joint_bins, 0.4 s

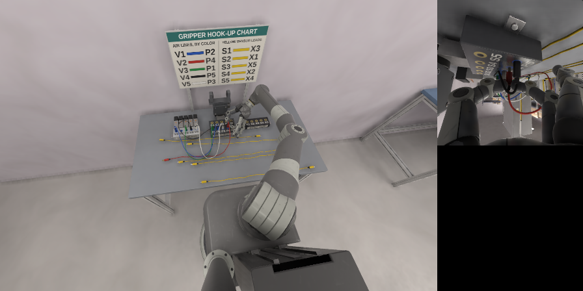R joints 45 108 91 51 164 -115 22, 657 -22 926, -28 73 -62, -94 -35 1, 5, tips 0 -17 159, 30 94 176, 0 11 161, -30 93 177. Torso joints 909. Base. Camera 7 146 1763, 51 -8 -86, -15 -99 0

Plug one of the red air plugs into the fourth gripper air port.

126 130 127 123 127 128 125 0 128 131 125 128 128 128 128 122 124 128 128 128 128 128 128 128
